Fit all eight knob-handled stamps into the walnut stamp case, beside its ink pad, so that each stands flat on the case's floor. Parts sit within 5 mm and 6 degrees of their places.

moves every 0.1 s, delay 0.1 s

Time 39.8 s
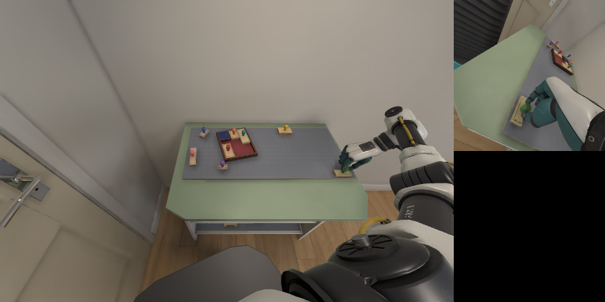C550 R627642348499600500400499500006t515531624i516559626m507544572r490540565l479539558e606577289

Ri501491497m500500497r500500497l501500497
R497497497m500500497r500500497
R495492498m500500497l501501498
R491486500m500500497r500500497l500500498
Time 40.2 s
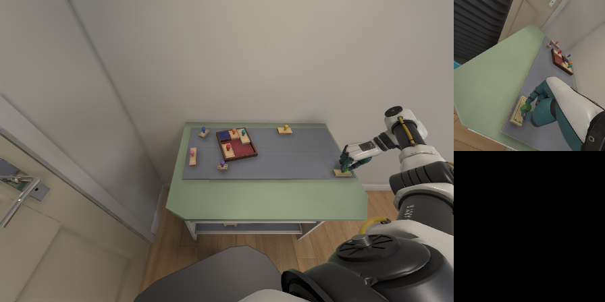C550 R627641348499600500400499500006t515531625i516559626m507544569r490540561l479540555e607577288

R479482504
R466481508m500500497r500501497l500500498
R452483512500499500500
R443486516500497500500m500500497l500501499
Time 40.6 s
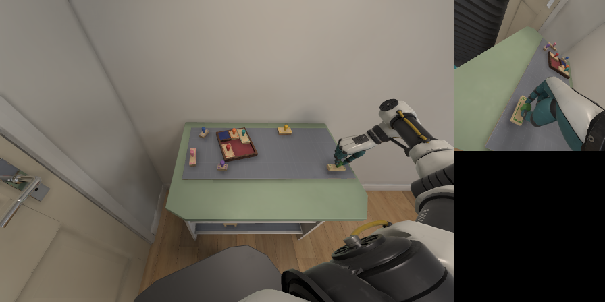C550 R614635352500600500400500499006t515531625i516559626m507544566r490540558l479540553e611570283

R438490519500496500500
R436493521501496501500m500501498r500501499l500501499
R437494521501497501500
R437495521500497500500
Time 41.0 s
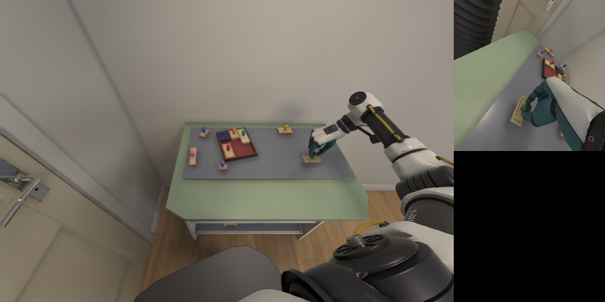C550 R587632361500600500400500494006t515531625i516559626m507545563r490541557l478541552e605581287

R436497521500496500500r499501499l500501500
R436498521501496500500
R437498520501496500500
R437498520500496500500
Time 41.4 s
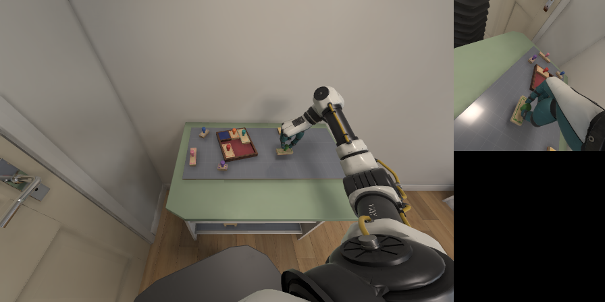C550 R560632371500600500401500488006t515531625i516559626m507545563r490542557l478542552e585596299

R438499520500496500500
R437499520501496500500
R438499519501496500500
R439500519500496500500
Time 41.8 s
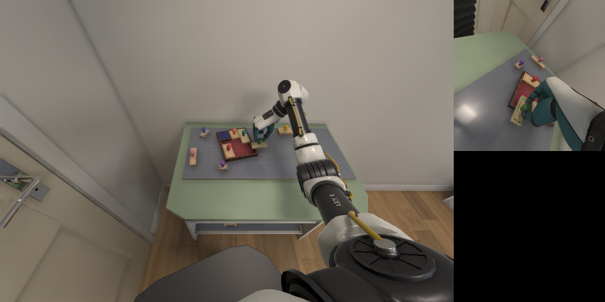C550 R533632380499600500402499482006t515531625i516559626m507545563r489542557l478542552e558599311

R445500517500497500500
R451501515501498500500
R460501512
R468502509
